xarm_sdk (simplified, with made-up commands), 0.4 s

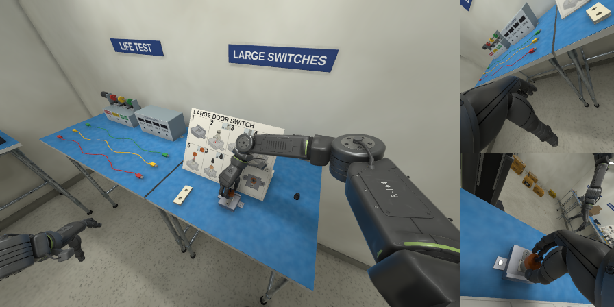R 500 -86 62, 0 0 -100, -54 84 0, 32, tips 13 17 105, 20 62 106, 5 61 105, -8 34 55, -18 33 50. L 416 386 36, 0 0 -100, -100 0 0, 81, tips 13 10 103, 18 -89 104, 3 -90 105, -11 -90 102, -24 -88 86. Base. Head -10 40. Camera 151 -27 565, 75 -13 -65, -17 -99 -1
right.set_servo_cartesian([500.0, -86.3, 61.9, 179.8, -0.2, -147.1])
right.set_gripper_position(340)
right.move_thumb(12.7, 16.8, 104.6)
right.move_index(20.4, 61.9, 105.7)
right.move_middle(4.7, 61.4, 104.8)
right.move_ring(-8.3, 33.8, 55.4)
right.move_little(-17.6, 32.9, 49.7)
left.set_servo_cartesian([415.8, 386.0, 36.1, 179.8, 0.0, -90.0])
left.set_gripper_position(850)
left.move_thumb(12.6, 10.3, 103.3)
left.move_index(17.7, -89.0, 104.3)
left.move_middle(3.3, -89.5, 105.3)
left.move_ring(-10.6, -90.1, 102.1)
left.move_little(-23.7, -87.9, 85.7)
base.move(0.0, 0.0, 0.0)
head.move(-9.9, 40.0)

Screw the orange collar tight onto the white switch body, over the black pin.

right.set_servo_cartesian([500.4, -86.0, 61.1, 180.1, 0.2, -154.9])
right.set_gripper_position(122)
right.move_thumb(12.7, 21.8, 104.6)
right.move_index(20.4, 54.7, 105.7)
right.move_middle(5.7, 57.4, 105.8)
right.move_ring(-8.4, 33.9, 54.9)
right.move_little(-17.6, 32.9, 49.4)
left.set_servo_cartesian([415.9, 386.1, 35.8, 179.8, 0.0, -90.0])
base.move(-0.1, 0.0, 0.0)
head.move(-10.0, 40.0)
